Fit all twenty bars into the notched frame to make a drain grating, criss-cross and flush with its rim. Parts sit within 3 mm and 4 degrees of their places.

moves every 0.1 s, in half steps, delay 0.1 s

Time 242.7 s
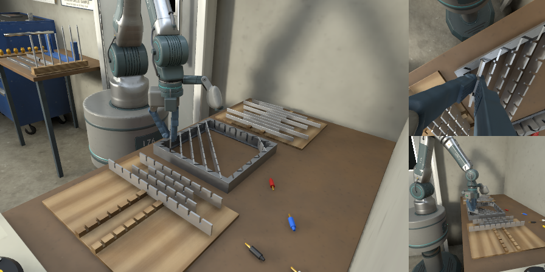C528 R484604427501600500599499511003e450469482

R500496502
R500498502
R500502500
R500506500
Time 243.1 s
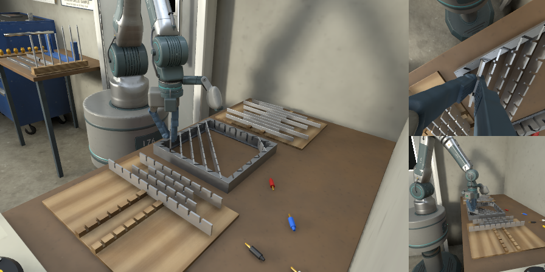C528 R484604427502600500599498510003e450469482

R500508500500498500500
R500506502
R500504502500500500500
R498504502
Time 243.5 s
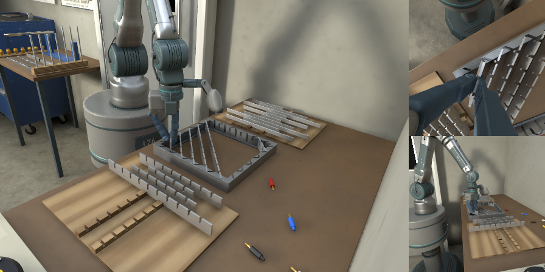C528 R484606427502600501599498511003e451470481

R498506502
R500508502
R500508502
R500508502
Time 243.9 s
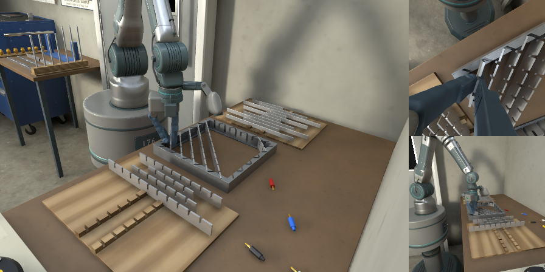C528 R484608427501600501599499511003e452470479

R500508502
R500508500
R500504500
R500500502
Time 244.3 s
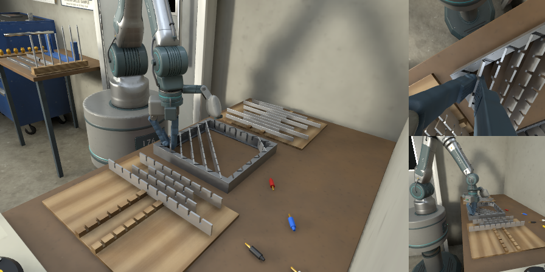C528 R484610427501600501599498511003e453471477

hold
hold
R500498502500500500510
R500498502500500500505
hold
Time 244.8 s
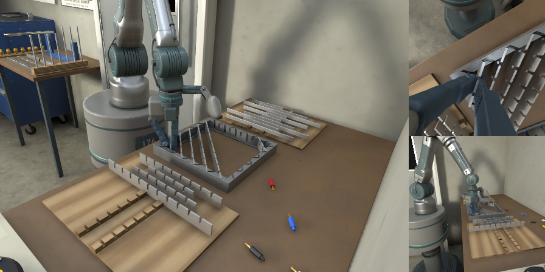C528 R484610427502600501599498511011e453471478

hold
hold
hold
hold
